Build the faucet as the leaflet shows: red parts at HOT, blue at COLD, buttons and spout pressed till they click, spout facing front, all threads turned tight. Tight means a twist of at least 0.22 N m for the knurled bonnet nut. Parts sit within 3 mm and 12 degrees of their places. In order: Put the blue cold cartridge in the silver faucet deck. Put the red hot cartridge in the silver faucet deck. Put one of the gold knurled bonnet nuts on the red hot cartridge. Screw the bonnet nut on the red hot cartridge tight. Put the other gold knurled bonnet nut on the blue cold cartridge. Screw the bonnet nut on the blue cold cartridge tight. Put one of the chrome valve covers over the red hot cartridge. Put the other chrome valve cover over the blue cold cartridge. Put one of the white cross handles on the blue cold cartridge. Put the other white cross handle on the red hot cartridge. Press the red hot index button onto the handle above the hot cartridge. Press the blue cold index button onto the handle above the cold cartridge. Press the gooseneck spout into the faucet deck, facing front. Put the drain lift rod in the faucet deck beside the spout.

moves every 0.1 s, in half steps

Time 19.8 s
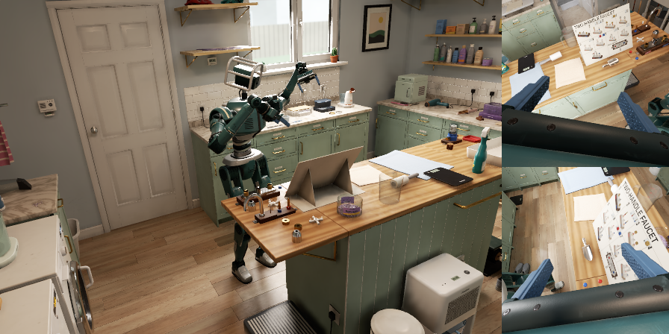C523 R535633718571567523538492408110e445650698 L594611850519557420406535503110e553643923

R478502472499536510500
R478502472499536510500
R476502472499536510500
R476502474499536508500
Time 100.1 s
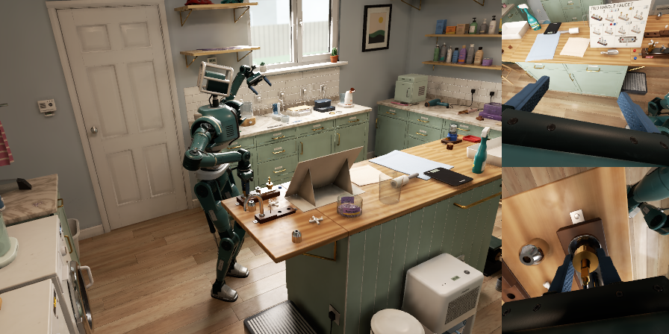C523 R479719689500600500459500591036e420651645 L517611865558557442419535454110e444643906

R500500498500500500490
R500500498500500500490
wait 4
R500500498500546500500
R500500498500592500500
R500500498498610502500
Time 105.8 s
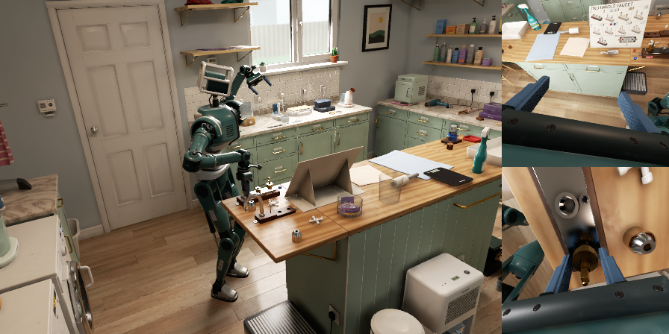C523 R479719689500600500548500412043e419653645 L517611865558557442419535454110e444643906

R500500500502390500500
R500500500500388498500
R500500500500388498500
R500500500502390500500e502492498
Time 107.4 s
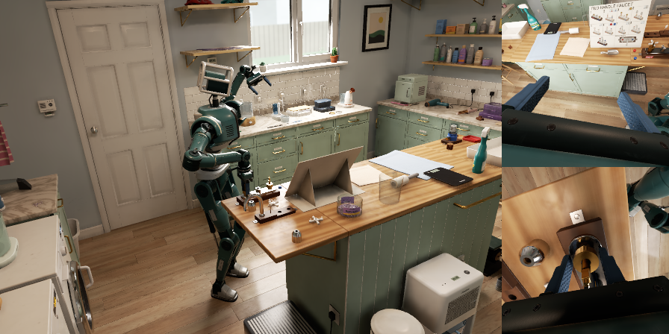C523 R479719688500600500459500591043e420652645 L517611865558557442419535454110e444643906

hold
R500500500500500500460
R500500500500500500460
R500500500500500500460
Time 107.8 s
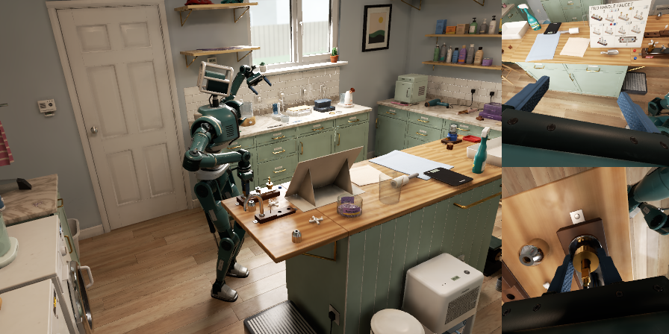C523 R479719689500600500459500591037e420652645 L517611865558557442419535454110e444643906

R500500498500500500490
R500500498500500500490
R500500498500500500490
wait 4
R500500498500546500500
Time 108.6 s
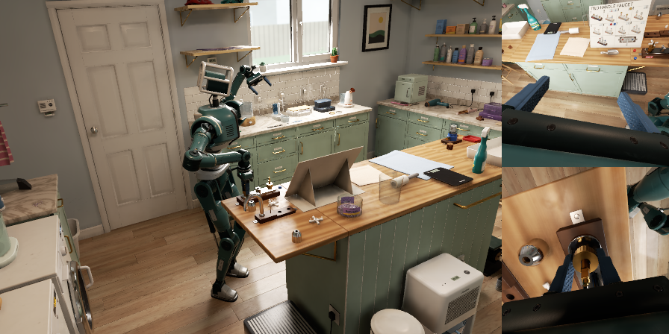C523 R479719689500600500462500592036e420652645 L517611865558557442419535454110e444643906

R500500498498592500500
R500500498498610502500e502496498
R500500498498612502500
R500500498498612502500
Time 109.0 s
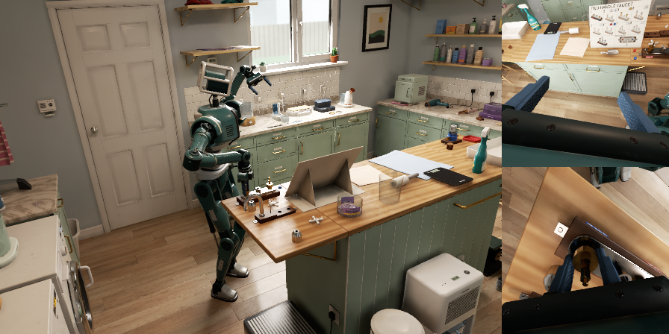C523 R479719689500600500540500592036e420651645 L517611865558557442419535454110e444643906

R500500498498612500500
R500500498498610500500
R500500496498610502500
R500500496498612502500
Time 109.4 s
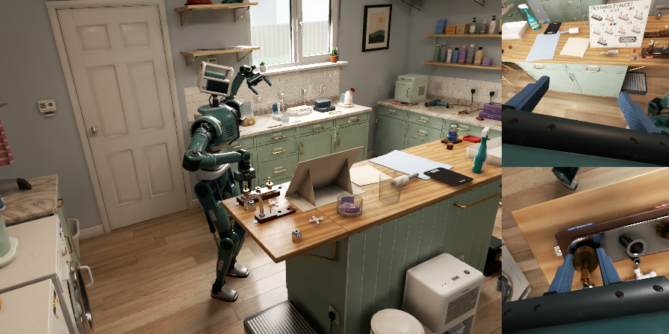C523 R480720689500600501594499533036e419652645 L517611865558557442419535454110e444643906

R500500496498612502500
R500500496498612502500
R500500496498612504500
R498500496498612504500
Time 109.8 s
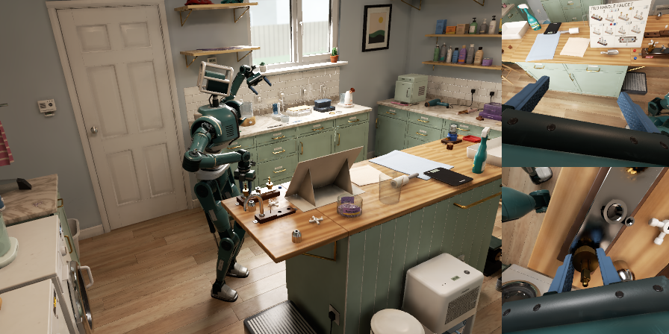C523 R480720689501600500588500453036e419652645 L517611865558557442419535454110e444643906

R498500498498612504500
R498500498500610502500e502496500
R498500498500610502500
R498500498500612502500
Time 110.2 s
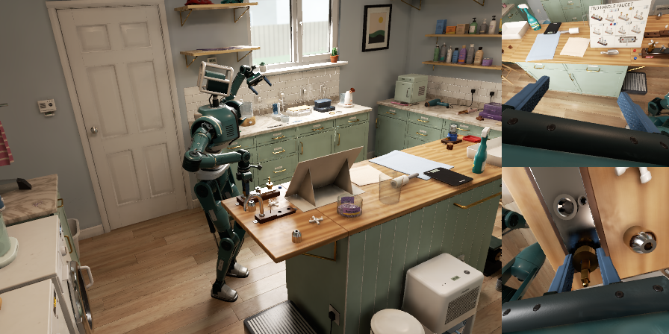C523 R480720689501600500526500403036e419652645 L517611865558557442419535454110e444643906

R498500498500612502500
R498500498500610502500
R498500498500610502500
R498500498500612502500
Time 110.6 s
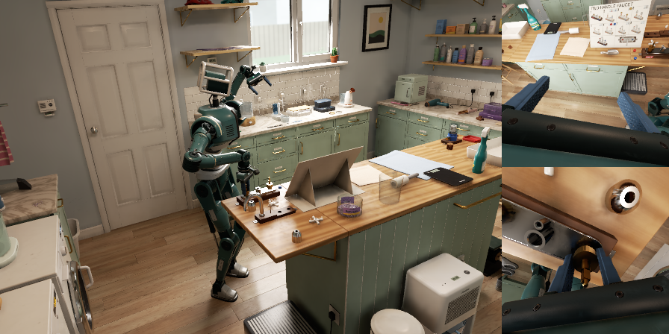C523 R480720689501600500447500415036e419653645 L517611865558557442419535454110e444643906

R498500498500612502500
R498500498500610502500
R498500498500610502500
R498500500500612502500
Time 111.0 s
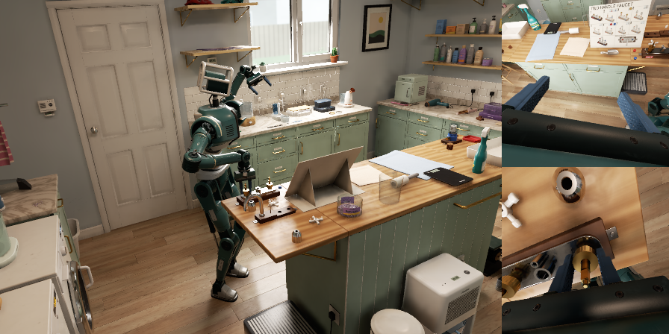C523 R480720689501600500404501471036e419654645 L517611865558557442419535454110e444643906

R498500500500612502500e502498500
R500500500500610504500
R500500500500602504500
R500500500500566502500
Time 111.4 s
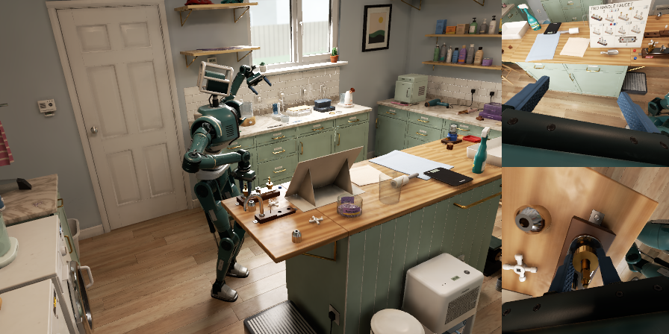C523 R480720689501600500413501549036e419654645 L517611865558557442419535454110e443643906

hold
R500500498500504502500
hold
R500500500500500502510
R500500500500500502507
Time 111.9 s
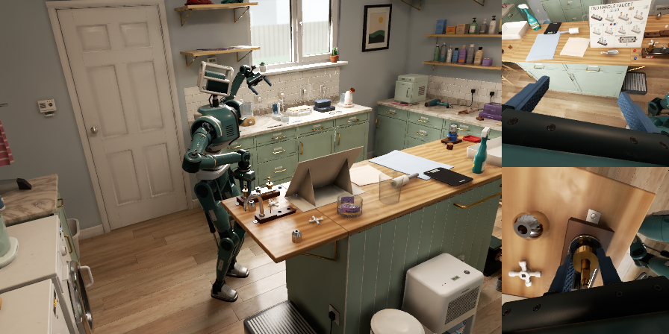C523 R480720689501600500418501558039e419654645 L517611865558557442419535454110e443643906

hold
hold
R500500500500492500500
R500500500500454500500
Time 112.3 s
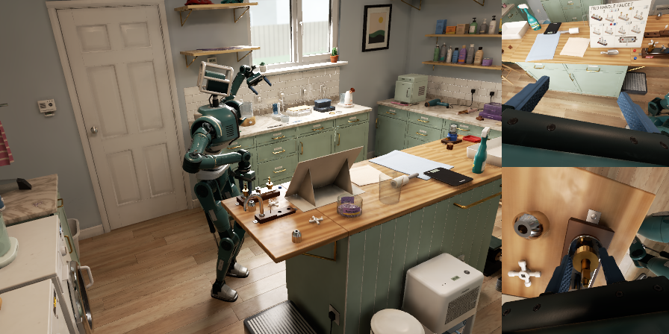C523 R480720689500600500417500556043e419654645 L517611865558557442419535454110e443643906

R500500500502414500500
R500500500502394500500
R500500500500390498500
R498500500500390498500
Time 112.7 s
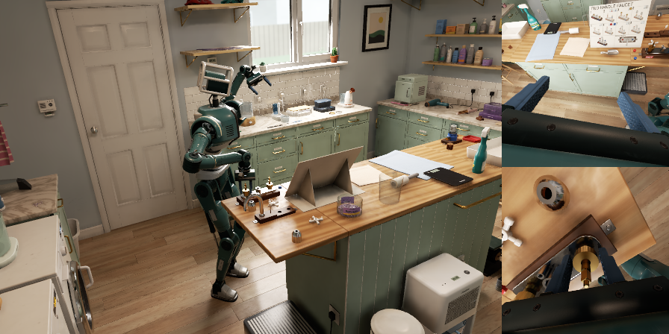C523 R480720689500600500401500488043e419654645 L517611865558557442419535454110e443643906

R498500500500390500500
R500500500500388500500
R502500500502388500500
R500500500502390500500e502492498
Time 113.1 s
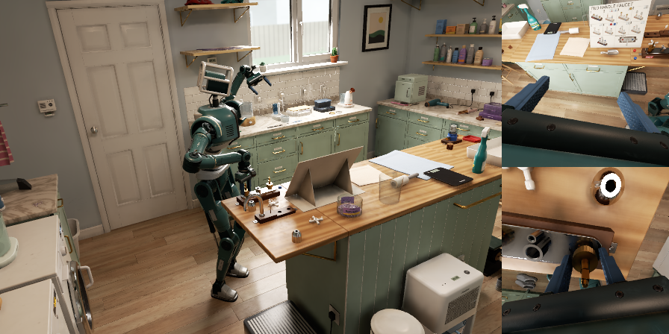C523 R479720689500600500433500425043e419654645 L517611865558557442419535454110e443643906

R500500500502390498500
R500500500500390498500
R500500500500390498500
R500500500502390500500
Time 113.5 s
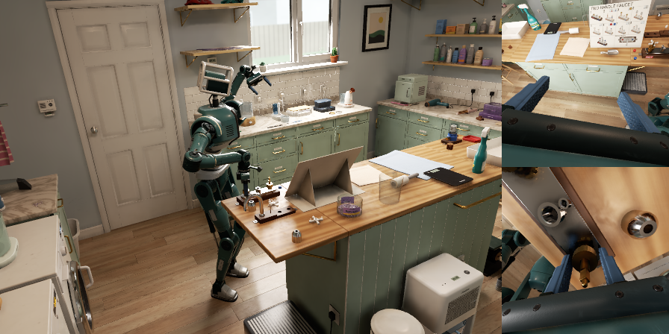C523 R480720689500600500519500402043e419653645 L517611865558557442419535454110e443643906

R500500500502390500500
R500500500500390498500
R500500500500388498500
R500500500500388500500
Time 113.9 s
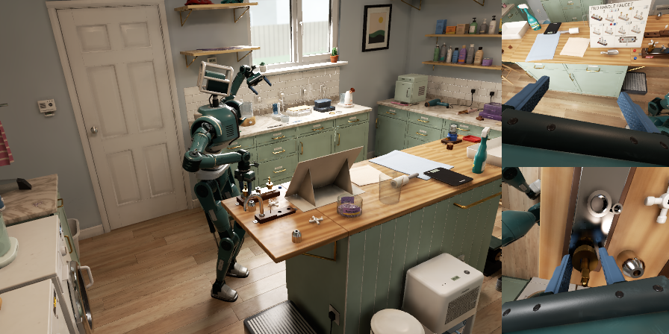C523 R479720688500600500585500447043e419653645 L517611865558557442419535454110e443643906

R500500500502390500500
R500500500502390500500
R500500500500390500500
R500500500500390498500
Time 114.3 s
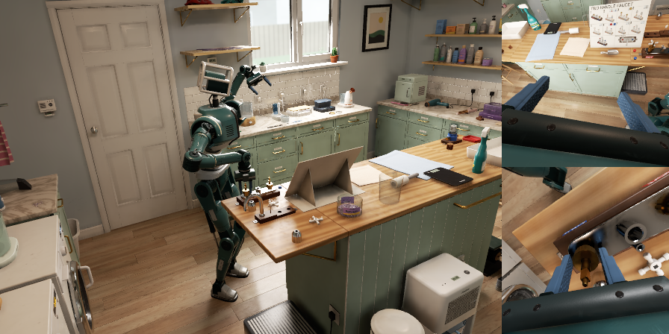C523 R480720688500600500596500526043e420653645 L517611865558557442419535454110e443643906

R500500500502390498500e500488498
R500500500502390500500
R500498500500390500500
R500500500500388500500
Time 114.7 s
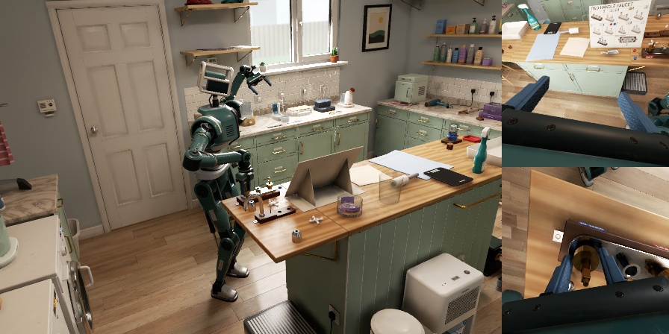C523 R480720689500600500547500588043e420651645 L517611865558557442419535454110e444643906

R500500500500388500500
R500500500500390500500
R500500500502398498500
R500500500502436500500
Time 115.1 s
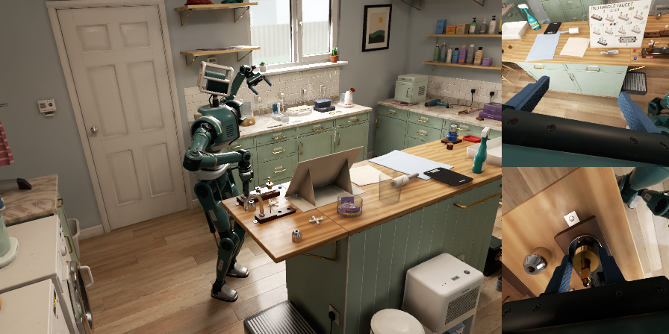C523 R480720689500600500477500597043e420651645 L517611865558557442419535454110e444643906

R500500500500476500500
R500500500
R500500500500500500460
R500500500500500500460
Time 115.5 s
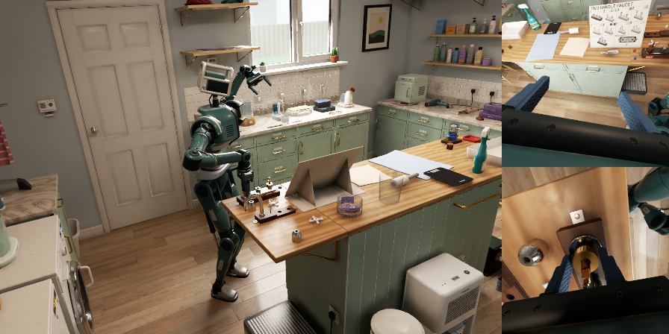C523 R479720689500600500459500591040e420651645 L517611865558557442419535454110e444643906

R500500500500500500460
hold
hold
hold
R500500498500546500500
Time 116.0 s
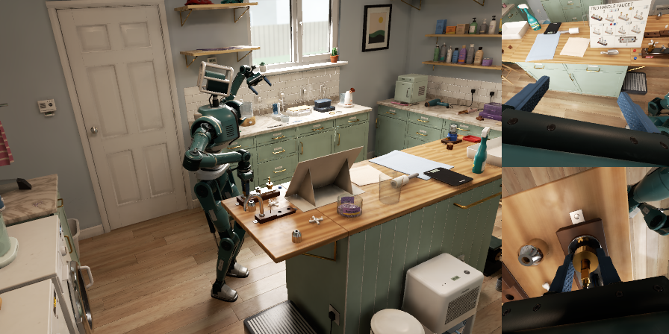C523 R479720689500600500462500592036e420651645 L517611865558557442419535454110e444643906

R500500498498592500500
R500500498498610502500
R500500498498610502500
R500500498498610500500
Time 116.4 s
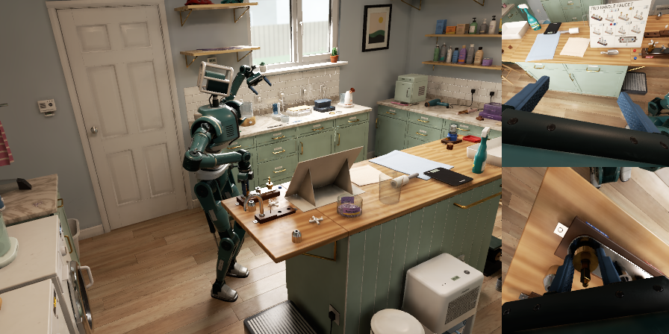C523 R479720689500600500540500592036e420652645 L517611865558557442419535454110e444643906

R500500498498610500500
R500500498498610502500
R500500498498610502500
R500500496498612502500e502494498
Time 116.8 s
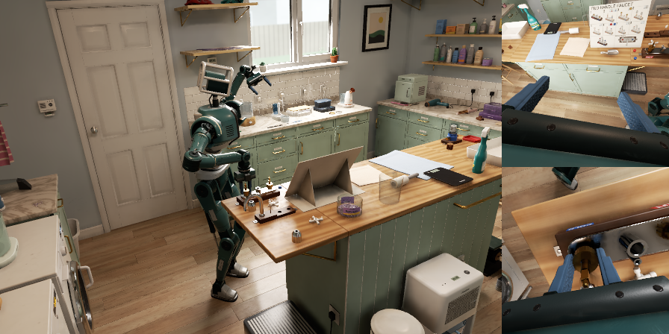C523 R480720689501600501594499534036e419652645 L517611865558557442419535454110e444643906

R500500496498612502500
R500500496498610502500
R500500496498610502500
R498500498498610504500
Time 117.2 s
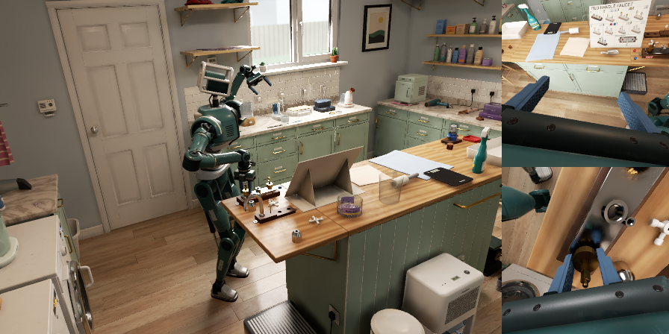C523 R480720689501600500589499454036e419652645 L517611865558557442419535454110e444643906

R498500498500610504500
R498500498500610502500
R498500498500610502500
R498500498500610502500
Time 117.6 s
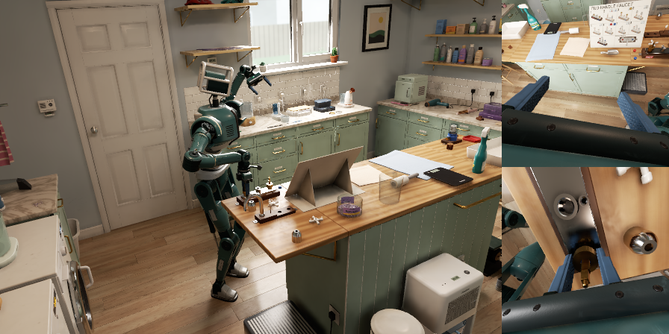C523 R480720689501600500527500404036e419653645 L517611865558557442419535454110e444643906

R498500498500610504500
R498500498500610504500
R498500498500612502500
R498500498500612502500
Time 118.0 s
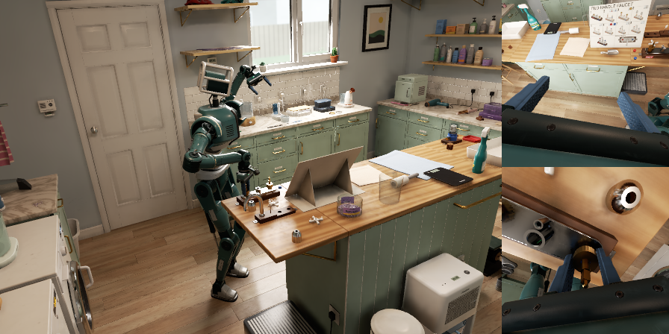C523 R480720689500600500448500415036e419653645 L517611865558557442419535454110e444643906

R498500498500610502500
R498500498498610502500
R500500498498604502500e502496498
R500500498498568502500
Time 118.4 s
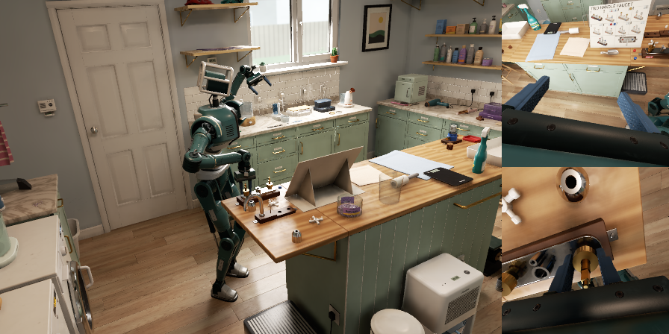C523 R480720689500600500406500465036e419654645 L517611865558557442419535454110e444643906

R498500498500528500500
hold
hold
R498500500500518502500
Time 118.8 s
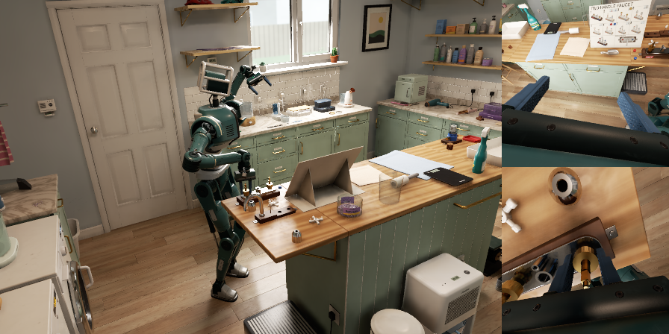C523 R480720688500600500403500478036e419653645 L517611865558557442419535454110e443643906

R500500500500532502500
R500500500500524500500
R500500502500510500500
hold
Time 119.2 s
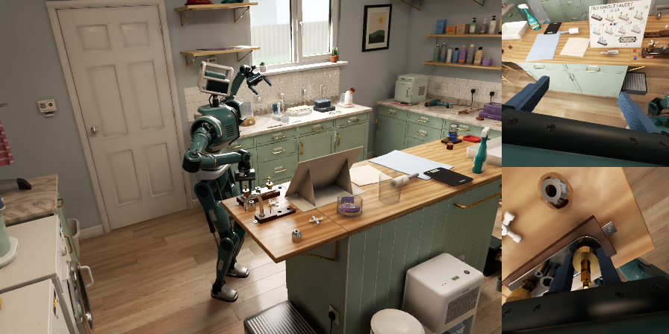C523 R480720688500600500400500491036e419653645 L517611865558557442419535454110e443643906

hold
R500500500500516500500
R500500500500528500500
R500500500500522500500
